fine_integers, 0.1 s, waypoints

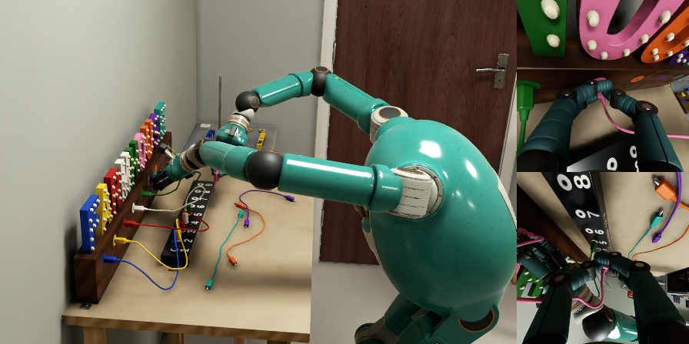R 567 -106 970, 28 68 -67, -96 13 -26, 0, tips 0 -7 144, 12 -4 141, -12 13 149. L 739 -89 945, 70 -45 -56, -28 -89 36, 0, tips 0 7 144, 12 5 141, -12 -13 147. Base. Camera 308 1719 1744, 7 -92 -39, -100 -9 3
56703,-10592,96983,-16391,16789,4102,0,0,-651,14370,1151,-390,14138,-1152,1308,14854,73902,-8875,94541,24245,-1510,11322,0,0,688,14364,1152,464,14119,-1152,-1276,14709,0,0,0

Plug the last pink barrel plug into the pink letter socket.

56866,-10596,96887,-16470,16917,4077,0,0,2048,12600,1152,-1526,13388,-1151,-1763,13250,74160,-8717,94550,24294,-1336,11579,0,0,-2000,12670,1152,1530,13484,-1151,1538,13325,11,21,1
